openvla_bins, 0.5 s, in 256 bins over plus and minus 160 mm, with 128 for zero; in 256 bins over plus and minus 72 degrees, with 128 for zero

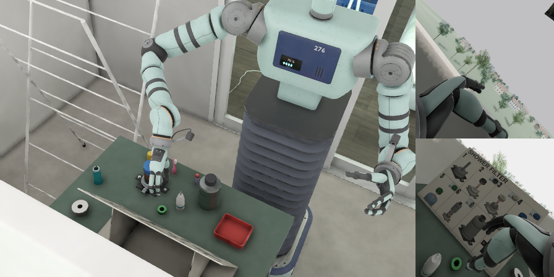R -138 138 1319, 4 81 58, -33 56 -76, 63, tips 13 1 105, 20 77 105, 6 77 105. L 347 119 1003, -95 4 -31, -25 -70 67, 81, tips 13 10 103, 18 -89 104, 3 -89 105. Base. Camera 1188, 6 -69 -72

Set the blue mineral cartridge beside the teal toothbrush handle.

121 109 135 122 157 148 201 128 128 128 128 128 128 128 128 128 128 128 128 128 128 128 255 128 128 128 128 128 128 128 128 128 128 128 128
